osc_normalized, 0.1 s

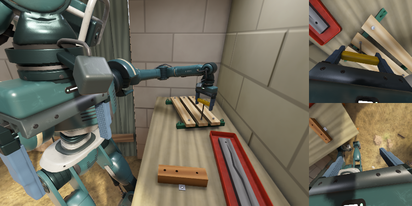R 319 -252 1160, 0 0 -100, 0 -100 0, 110. L 437 452 965, -1 1 -100, -83 55 1, 89. Base. Camera 496 -360 1322, -38 83 -41, 91 42 0

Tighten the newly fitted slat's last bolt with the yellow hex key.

[0.000, 0.000, 0.000, 0.000, 0.000, 0.000, -1.00, -0.001, 0.000, 0.003, 0.001, -0.002, 0.114, -0.45, 0.000, 0.000, 0.000]
